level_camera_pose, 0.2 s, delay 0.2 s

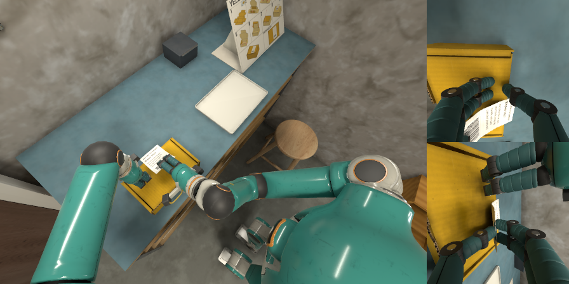R -84 580 189, -61 58 54, -44 -81 38, 0, tips 0 -10 143, 12 2 145, -12 2 145. L -169 616 169, 3 99 16, -76 -8 65, 12, tips 0 15 146, 12 -13 146, -12 -14 147. Base. Camera 1552, 10 90 42, 99 -11 0
R479645297439558554456419538000t500500500i500500500m500500500 L458654292503599516424492565012t500500500i500500500m500500500 B500500500

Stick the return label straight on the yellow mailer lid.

R478645298439558554457418538000t500512495i500490496m500490496 L457655292503599516424492565013i500497503
